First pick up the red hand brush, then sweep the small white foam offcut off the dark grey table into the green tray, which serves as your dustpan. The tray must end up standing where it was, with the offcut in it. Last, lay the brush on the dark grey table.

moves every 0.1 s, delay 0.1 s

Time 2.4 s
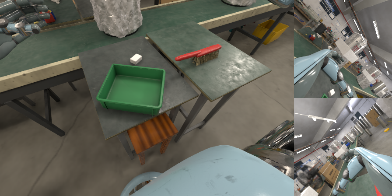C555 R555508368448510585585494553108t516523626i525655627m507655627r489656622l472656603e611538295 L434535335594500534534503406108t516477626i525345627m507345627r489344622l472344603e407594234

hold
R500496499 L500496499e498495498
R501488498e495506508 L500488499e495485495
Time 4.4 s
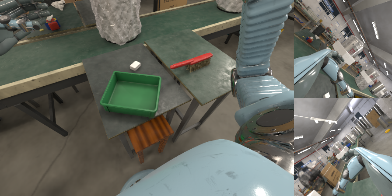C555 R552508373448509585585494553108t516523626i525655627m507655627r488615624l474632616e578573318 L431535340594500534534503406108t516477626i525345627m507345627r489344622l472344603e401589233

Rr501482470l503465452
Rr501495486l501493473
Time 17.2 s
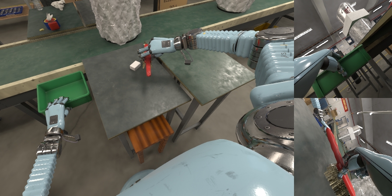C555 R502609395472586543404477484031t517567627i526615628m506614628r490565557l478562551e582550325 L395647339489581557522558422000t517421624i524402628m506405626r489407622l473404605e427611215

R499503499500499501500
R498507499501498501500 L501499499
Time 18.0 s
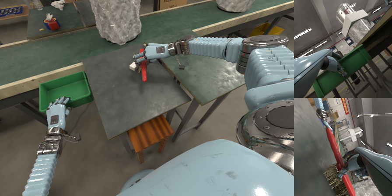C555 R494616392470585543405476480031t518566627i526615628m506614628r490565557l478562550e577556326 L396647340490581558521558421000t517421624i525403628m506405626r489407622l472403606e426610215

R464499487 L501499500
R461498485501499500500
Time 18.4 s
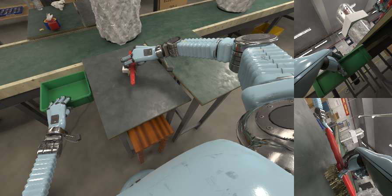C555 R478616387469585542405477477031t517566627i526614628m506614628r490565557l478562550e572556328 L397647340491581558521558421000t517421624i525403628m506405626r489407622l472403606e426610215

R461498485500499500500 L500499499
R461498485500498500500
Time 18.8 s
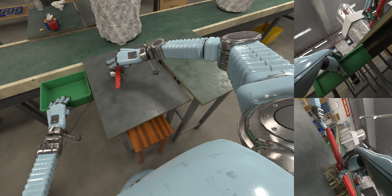C555 R460616380468586541406477475031t517566627i526614628m506614628r490565557l478562550e563556332 L397647340491581558521558421000t517421624i525403628m506405626r489407622l472403606e426610215

R461498485500498501500
R461498485
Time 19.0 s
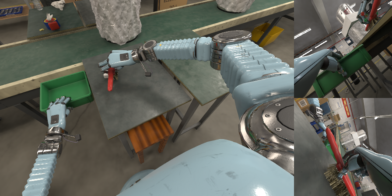C555 R451616377468585541406477475031t517566627i526614628m506614628r490565557l478562550e558557333 L397647340491581558521558421000t517421624i525403628m506405626r489407622l472403606e426610215

R462498486501499500500
R465498486501499500500
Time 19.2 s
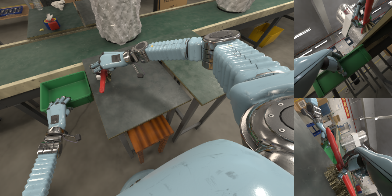C555 R442616374467585540407476473031t517566627i526614628m506614628r490565557l478562550e552557334 L397647340491581558521558421000t517421624i525403628m506405626r489407622l472403606e426610215

R471498488
R475498490500499500500
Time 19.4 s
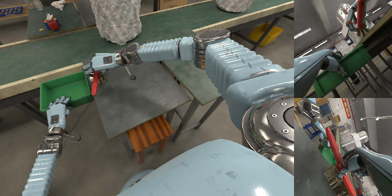C555 R434616371467585540407477472031t517566627i526614628m506614628r490565557l478562550e545557335 L397647340491581558521558421000t517421624i525403628m506405626r489407622l472403606e426610215

R477498491
R479498491501499500500
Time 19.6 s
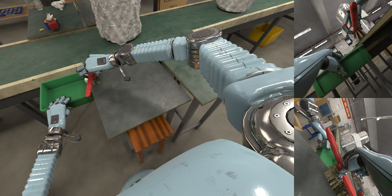C555 R428616369467586540407477472031t517566627i526614628m506614628r490565557l478562550e541557335 L397647340491581558521558421000t517421624i525403628m506405626r489407622l472403606e426610215

R479498492
R479498492
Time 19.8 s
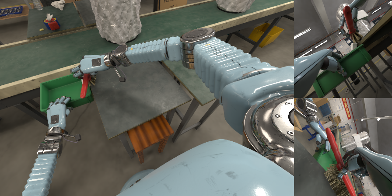C555 R424615367466585540407477471031t517566627i526614628m506614628r490565557l478562550e536557335 L397647340491581558521558421000t517421624i525403628m506405626r489407622l472403606e426610215

R480493492500499501500
R484487493
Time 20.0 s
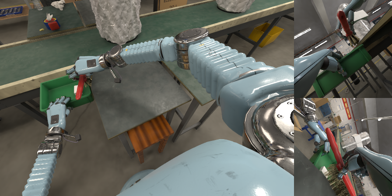C555 R419616365466585540407477471031t517566627i526614628m506614628r490565557l478562550e532557335 L397647340491581558521558421000t517421624i525403628m506405626r489407622l472403606e426610215

R496478497500501500500
R510471502500504500500
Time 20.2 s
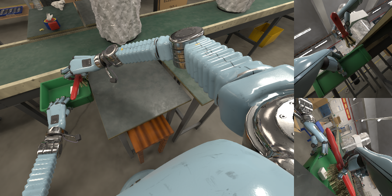C555 R415613364466585539407476470031t517566627i526614628m506614628r490565557l478562550e529555335 L397647340491581558521558421000t517421624i525403628m506405626r489407622l472403606e426610215

R528473509501507500500
R541480514500509500500
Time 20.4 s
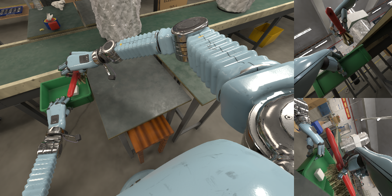C555 R417607364467585540407477473031t517566627i526614628m506614628r490565557l478562550e532549336 L397647340491581558521558421000t517421624i525403628m506405626r489407622l472403606e426610215

R545483515500509500500 L500498499
R542485514500508500500 L500498499
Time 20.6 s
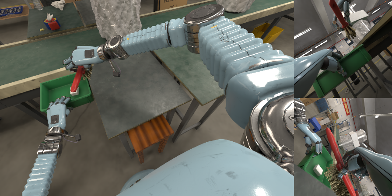C555 R425602367470585543405477480031t517566627i526614628m506614628r490565557l478562550e540543338 L397647340491581558521558421000t517421624i525403628m506405626r489407622l472403606e426610215

R531489510500506500500
R519493507500504500500
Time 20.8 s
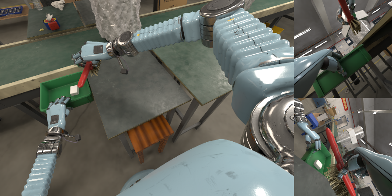C555 R435599371473585545404476486031t517566627i526614628m506614628r490565557l478562550e549539337 L397647340491581558521558421000t517421624i525403628m506405626r489407622l472403606e426610215

R509497503
L500499500
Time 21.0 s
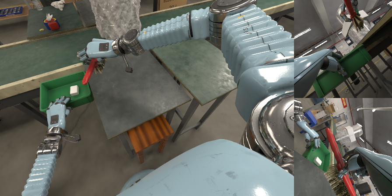C555 R439598372474585545403476489031t517566627i526614628m506614628r490565557l478562550e553538337 L396647340491581558521558421000t517421624i525403628m506405626r489407622l472403606e426610215

hold
hold
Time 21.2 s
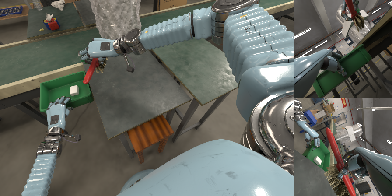C555 R440598373474585545403476490031t517566627i526614628m506614628r490565557l478562550e553537337 L396647340491581558521558421000t517421624i525403628m506405626r489407622l472403606e426610215

R504499504500503500500 L501498499
R509501509500506500500 L501497498
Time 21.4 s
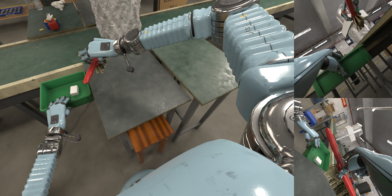C555 R440598373474585545403476490031t517566627i526614628m506614628r490565557l478562550e553537337 L396647340491581558521558421000t517421624i525403628m506405626r489407622l472403606e426610215

R516502517501509500500 L500493496
R522504524500512500500 L500487492
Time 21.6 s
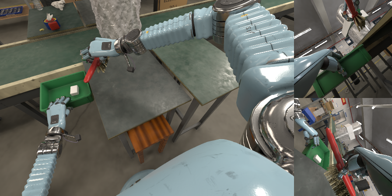C555 R442598375476585546403476494031t517566627i526614628m506614628r490565557l478562550e554537337 L397647340491581558521558421000t517421624i525403628m506405626r489407622l472403606e426610215

R526505527500515500500 L501477485
R527506528500516500500 L503468479
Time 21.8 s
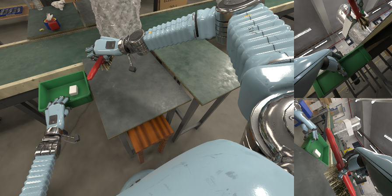C555 R447599381481585548403476503031t517566627i526614628m506614628r490565557l478562550e556537336 L397644338491581557521558421000t517421624i525403628m506405626r489407622l472403606e425610212

R526506529500515500500 L508462473
R526506529500515499500 L515461469
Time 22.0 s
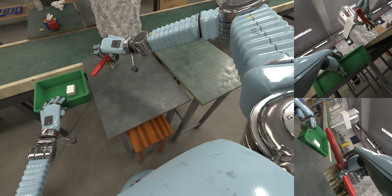C555 R453601387487586550404476515031t517566627i526614628m506614628r490565557l478562550e558537336 L397637333491581557521558421000t517421624i525403628m506405626r489407622l472403606e424609206

R527506529501516499500 L519461467502501501500l500503498
R526505529501516500500 L522463469502502501500
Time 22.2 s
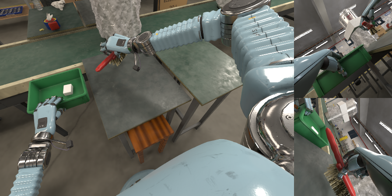C555 R459603394493586550406477526031t517566627i526614628m506614628r490565557l478562550e559538335 L400629327491582557521558421000t517421624i525403628m506405626r489407622l472403606e425609197

R525505528500515500500t499515496i499486497m500487495e497498501 L533474478501506500500
R523504527500514499500e496497501 L544485488501510500500
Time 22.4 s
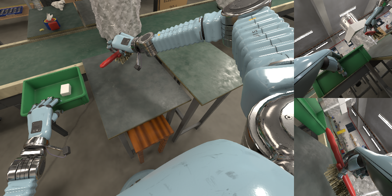C555 R465604401499586551410477538031t517566627i526614628m506614628r490565557l478562550e560539335 L405621320491581558520558421000t517421624i525403628m506405626r489407622l472404605e427607190

R517502520501511499500e497501501 L550494496501513500500
R511502511501506500500e498501501 L552499500501514500500
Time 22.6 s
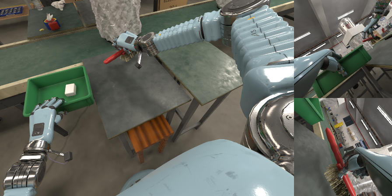C555 R471605407505586551415477547032t516566627i526614628m507615628r490565557l478562550e559538336 L415617317495581558514558420000t517421624i525403628m506406626r489407622l472404605e427606185

R505500505500503500500e500501500 L553501502501514500500
Re500501500 L553501502500514500500
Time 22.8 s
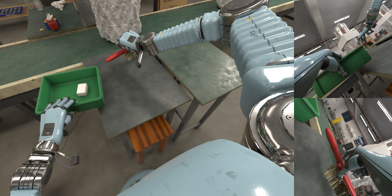C555 R474606410508586551417477552032t515566626i526614628m507615628r490565557l478562550e559538336 L427617317501581558506558419000t517421624i525403628m506406626r489407622l472404605e425605185

L553501502500514500500
L553502502501514499500
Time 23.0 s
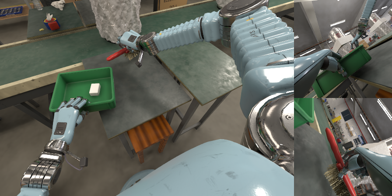C555 R474606410509586550418478553032t515566626i526614628m507615628r490565557l478562550e559539336 L439617317507582557498557418000t517421624i525403628m506406626r489407622l472404605e424605187

L553501503501515499500
R500499499 L553501502500515500500
